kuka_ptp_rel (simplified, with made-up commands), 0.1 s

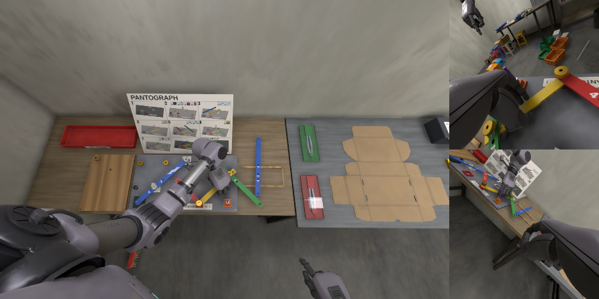R joints -38 27 131 41 -57 -34, 251 -270 166, 0 0 -100, 70 71 0, 0, tips 33 78 95, 26 110 121, 5 40 64, -11 37 59, -27 36 54. L joints 7 -1 74 33 -96 -105, 343 172 28, -9 2 -100, 28 96 0, 26, tips 15 -28 124, 22 -69 126, 5 -68 125, -12 -66 122, -32 -64 110. Torso joints 623. Base. Head 35 68. Camera 207 33 939, 31 22 -93, 57 -82 0

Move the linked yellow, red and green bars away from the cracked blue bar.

L: GRIP(39.3)
L: SET_thumb({thumb_x 0.0, thumb_y -1.1, thumb_z 0.9})
L: SET_index({index_x -0.8, index_y 1.2, index_z 0.7})
L: SET_middle({middle_x 0.0, middle_y 1.0, middle_z 0.0})
